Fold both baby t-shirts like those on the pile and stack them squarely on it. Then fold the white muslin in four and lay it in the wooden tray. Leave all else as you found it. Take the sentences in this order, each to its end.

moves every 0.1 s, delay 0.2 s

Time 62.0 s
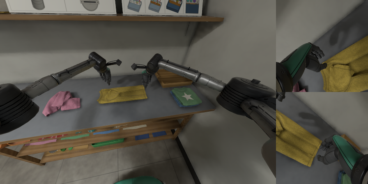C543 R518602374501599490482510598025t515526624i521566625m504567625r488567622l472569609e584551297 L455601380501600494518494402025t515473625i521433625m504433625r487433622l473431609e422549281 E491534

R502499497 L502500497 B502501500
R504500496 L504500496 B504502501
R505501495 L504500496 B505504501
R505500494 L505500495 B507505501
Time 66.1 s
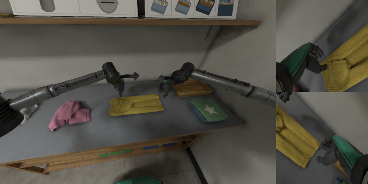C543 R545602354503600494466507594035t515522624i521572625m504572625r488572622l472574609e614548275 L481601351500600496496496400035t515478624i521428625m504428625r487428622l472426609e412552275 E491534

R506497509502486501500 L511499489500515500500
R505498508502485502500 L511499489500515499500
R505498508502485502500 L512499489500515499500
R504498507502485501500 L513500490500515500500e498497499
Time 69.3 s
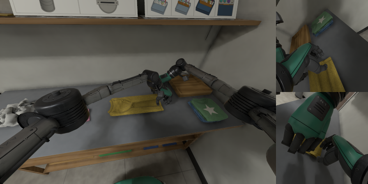C543 R540610365493600499401493490035t515522624i521572625m504572625r488572622l472574609e591557292 L544610338497600499402496480035t515478624i521428625m504428625r487428622l472426609e456555284 E491534

L500502499
hold
hold
hold
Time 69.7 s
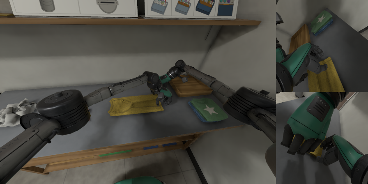C543 R540611365494600499401493490035t515522624i521572625m504572625r488572622l472574609e591557293 L544612338497600499402497480035t515478624i521428625m504428625r487428622l472426609e456555284 E491534

hold
R501504500 L501503500500501500500
R501508500 L501507500
R501509500 L501509500500501500500
R500509500500499499500 L501509500
R500509500 L502509500500501500500
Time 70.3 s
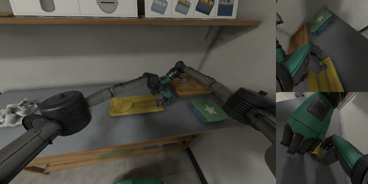C543 R540614365493600499401493490035t515522624i521572625m504572625r488572622l472574609e590558292 L544614338497600499402497481035t515478624i521428625m504428625r487428622l472426609e457557284 E491534

R501508500 L501508500
R501505501 L501505500
hold
hold
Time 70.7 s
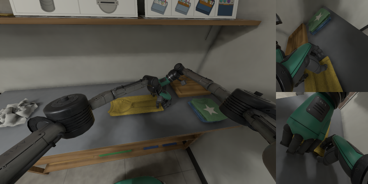C543 R541618365494600499401494489035t515522624i521572625m504572625r488572622l472574609e588559293 L545618338497600499402496482035t515478624i521428625m504428625r487428622l472426609e459558283 E491534

R500499499
hold
hold
hold
R500501500 L499501500
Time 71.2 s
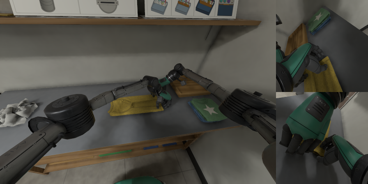C543 R541618365494600499401494489035t515522624i521572625m504572625r488572622l472574609e589559293 L545618338497600499402497482035t515478624i521428625m504428625r487428622l472426609e459558283 E491534

R500502500 L499502499
R500503500 L500503499
R499503500 L500503500
R499503500 L500503500
R500503500 L500503500
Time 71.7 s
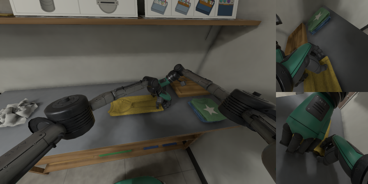C543 R541619365494600499401494489035t515522624i521572625m504572625r488572622l472574609e588560293 L545619338497600499402497482035t515478624i521428625m504428625r487428622l472426609e459559283 E491534

R500504500m500501500 L500503500
R500504500
hold
Rm500501501
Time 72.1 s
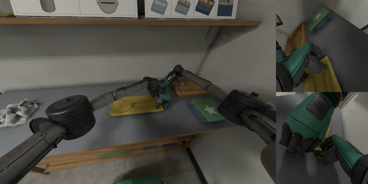C543 R541620366494600500401494489035t515521624i521571625m504572625r488572622l472574609e587560293 L545619339496600499402496482035t515478624i521428625m504428625r487428622l472426609e460559283 E491534

L499503500
Ri500501500
hold
Rt500504500i500496500m500496500r500496500l500495500 Lt501496500i500503500m500504500r500505500l500504500
R500503500t500505500m500495500r500495500 L499503500i500504500m500505500l500505500
R499503499m500495500r500495500l500495500 Lr500505500
Rt500504500i500495500m500495500r500495500l500495500 L499503500t500496500i500504500m500505500r500506500l500505500
R500503500t500504500i500496500m500495500r500495500l500495500 L499503500t500496500i500504500m500505500r500505500l500505500
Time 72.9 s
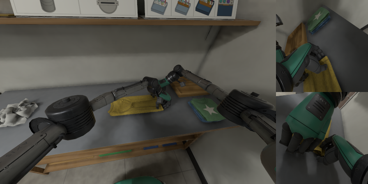C543 R540620365494600500401494489029t515525624i521569625m504568625r488569622l472570609e588560293 L545619338496600499402496482031t515477624i521431625m504432625r487432622l472429609e459559283 E491534

R500503500i500495500m500495500r500495500l500495500 L499503500m500505500r500506500l500505500
R500504500t500504500i500495500m500494500r500495500l500495500 L498503500t500496500i500504500m500505500r500506500l500506500
R500504500t500504500i500495500m500494500r500495500l500495500 Lt501495500i500504500m500505500r500506500l500506500
Rt500504500i500494500m500494500r500495500l500495500 L499504500i500504500m500505500r500506500l500506500
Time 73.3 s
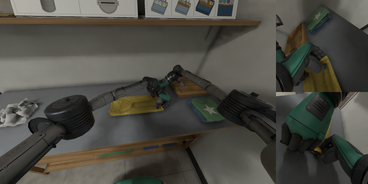C543 R540620365494600500401494489021t515529624i521565626m504564626r488563622l472564609e588560293 L544619338496600499402496482024t514475624i521435625m504438625r487438622l472435609e458559283 E491534

R501504500t500504500i500494499m500494499r500495500l501495500 L499504500t500495500i500504500m500505500r500506500l500506500
R501505500t500504500i500493499m500493499r500495500l501495500 L499504500t500494500i500504500m500505500r500506500l500506500
Rt500504500i500493499m500494499r500495500l500495500 L498504500t501494500i500504500m500505500r500506500l500506500
R502504500t500505500m500494500r500495500l500495500 Lt501498499i500504500m500506499r500506499l501506500
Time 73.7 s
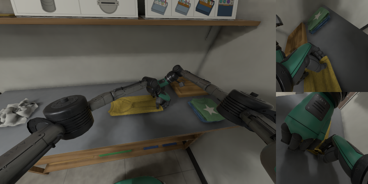C543 R539619365494600500401494489012t515533624i521561626m504559626r488557622l472558609e587561294 L544619338496600500402496482016t514472625i521440625m504443626r487446622l472443609e458559283 E491534

Rt500505500i500499500m500495500r500495500l500495500 Li500505500m500506499l501506500
R503505500t500506500m500494500r500495500l500495500 Li500505500m500506499
Rt500506499m500499499r500495500l500496500 L500503500i500505500m500505500
Rt500507500 Li500505500m500505500r500501500
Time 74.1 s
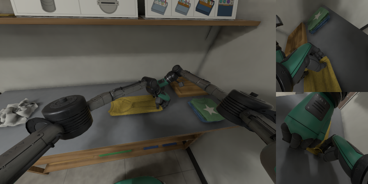C543 R538619365494600500401494489005t515537625i521559626m504554626r488551622l472552609e587560293 L543619338497600500402497482010t515471624i521445625m504448625r487452621l472450610e457559283 E491534

R503505500t500507500 L499504501t501499500i500505499
Rt500507499 Li500506498
Rt500508498i500495499r500503500l500503500 L499504500t501486497i500506497m501504498
Rt502519492i499488496m501493497 Lt503473491i499511495m501507496
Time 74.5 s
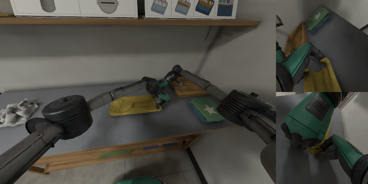C543 R539619365494600500401494489002t515541626i521560626m503555626r488547622l472549609e587560293 L543619338497600500402497482006t515472624i521450625m504452626r487453621l473451610e457559283 E491534

Rt504531484i499481492m501490495 Lt505462484i498516492m501510494
Rt505536479i499478490m501488494 Lm501511494
Lt505465484i498517492
Ri496480491 Li497518491
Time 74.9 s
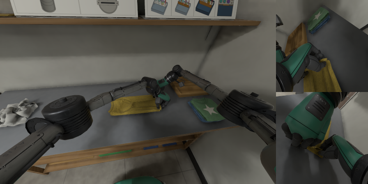C543 R539619365494600500401494489000t516545624i522559626m504555625r488550622l472552609e588560293 L543619338497600500402497482000t515467624i521452624m505452626r487453621l473451610e457559283 E491534

Rt504531481i491485493 Lt505465483i497519491
Lt505464483
Ri495483492 Li497519490
Lt505463483i497519490
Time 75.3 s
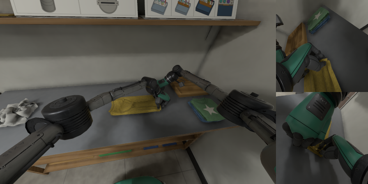C543 R539620365494600499401494489000t514548623i525556625m503554625r488550622l472552609e588560293 L543619338497600500402497482000t514467624i521453625m503453626r487453621l473451610e457559283 E491534

hold
R501502501 L500503500
R501501501 L500501500
R500498500500499500500 L499499501
R499495500500499499500 L499496500
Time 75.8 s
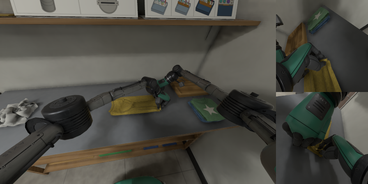C543 R539619365494600499401494489000t514548623i526555625m503554625r488550622l472552609e587560293 L543619338497600499402497482000t514466624i522453625m503453626r487453621l473451610e457559283 E491534

R498492500 L498492499500500499500
R496489499500500499500 L496489499
R496487499500500499500 L494487499500500498500
R495486499 L494486499
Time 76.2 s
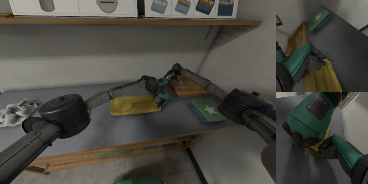C543 R538616365495600499401495488000t514548623i526555625m503554625r488550622l472552609e588559293 L542616338497600499402497482000t514465624i522453625m503453626r487453621l473451610e454558283 E491534

R493486499500500499500 L493486499500500498500
R491484499500500498500 L492484498500500498500e485491503
R488481498500500498500 L488482498500500498500e480489503
R485480497500500498500 L485480497500500498500e477492500
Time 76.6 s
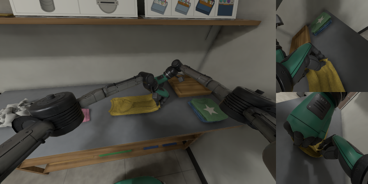C543 R535610364497600499401497488000t514548623i526555625m503554625r488550622l472552609e588557294 L539609337500600500402500482000t514465624i522453625m503453626r487453621l473451610e448556284 E491534

R482480496500501498500 L482480497500500497500e475495499
R480479496501501498500 L480479497501500497500
R480483496500501498500 L479483496500500497500
R480484497500501498500 L480485496500500497500
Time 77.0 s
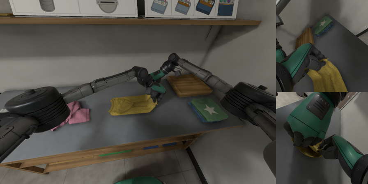C543 R528601363501600500401501489000t514548623i526555625m503554625r488550622l472552609e588554295 L532601336504600501402504482000t514465624i522453625m503453626r487453621l473451610e438553284 E491534

R480487497500501498500 L481487497500500497500
R480488497500501498500 L481488497500500497500
R481490497500501498500e491492505 L480490496500501497500
R481490497501501498500 L480491496500501497500
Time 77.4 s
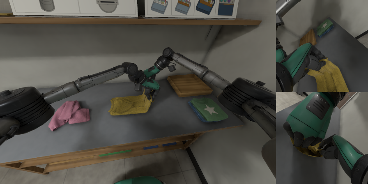C543 R519595362504600500400504491000t514548623i526555625m503554625r488550622l472552609e584551297 L523595335509600502402509481000t514465624i522453625m503453626r487453621l473451610e428553282 E491534

R479491496501501498500 L479491497500500497500
R479493496500501498500 L479493497500500497500
R482494497500501498500 L482494497501500497500
R486496498 L485496497
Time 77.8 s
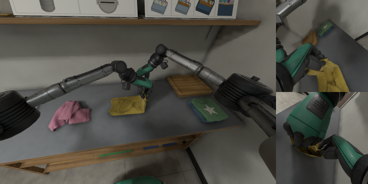C543 R511592361507600500401507492000t514548623i526555625m503554625r488550622l472552609e580549299 L515591334514599502403514482000t514465624i522453625m503453626r487453621l473451610e419554278 E491534

R489497498500500499500 L489497498500500498500
R493498499 L493498498e492498496
R496499499 L496500499
hold
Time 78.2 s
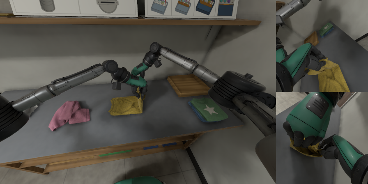C543 R506590360509600500401509493000t514548623i526555625m503554625r488550622l472552609e576548300 L510590333517599503403517482000t514465624i522452625m503453626r487453621l473451610e414554276 E491534

hold
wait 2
R496500499 L497499499
R492500499501501499500 L493500499500500499500
R487500498 L488500498500500498500
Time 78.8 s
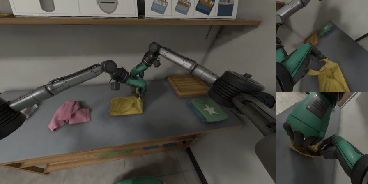C543 R505590360509600500401509493000t514548623i526555625m503554625r488550622l472552609e576548300 L509590333516599503403517482000t514465624i522452625m503453626r487453621l473451610e413554275 E491534

R484500497500501499500 L484500497501500498500
R480501496500501498500 L480501496501500498500
R477501496501502498500 L477502495500500497500
R475502496501502498500e483495504 L477503495500500497500
